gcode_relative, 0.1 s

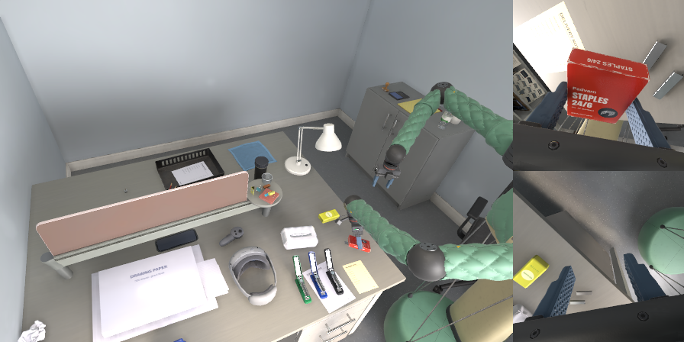R 517 -398 222, 1 0 -100, -100 4 -1, 62. L 641 -125 84, -32 37 -87, -20 -93 -32, 70. Base. Camera 1188 807 1345, -1 -74 -68, -100 -5 7

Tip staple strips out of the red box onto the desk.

T2 G91 G1 X10.5 Y-2.2 Z-6.7 A-5.2 B-5.1 C-0.8 S64.7
